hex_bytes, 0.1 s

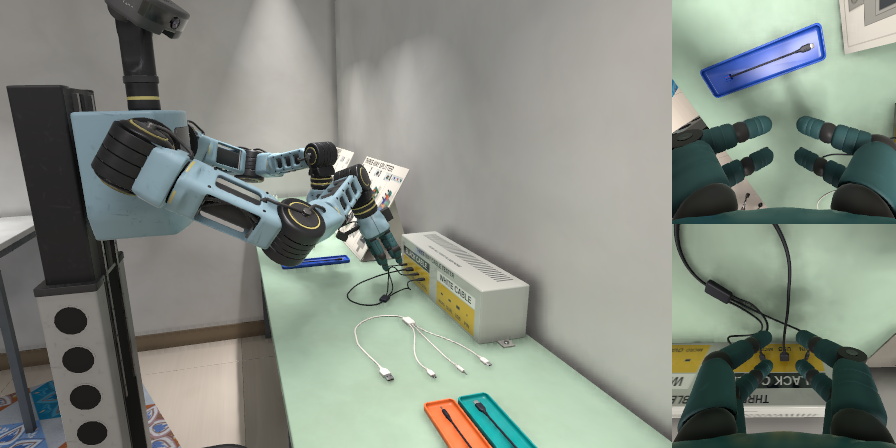R 120 358 1034, 40 91 9, -22 0 98, 24, tips 19 -20 131, 19 20 131, -19 21 131, -19 -21 131. L -43 328 1155, 0 100 0, 99 0 -11, 20, tips 19 18 109, 19 -18 109, -19 -18 109, -19 18 109. Base. Camera 430, -1 25 97, 100 3 0

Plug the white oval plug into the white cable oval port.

8317FD747800800800C87800800800800800800800800800800800800800800800800800800D12800800800800800800800800800800800800800800800
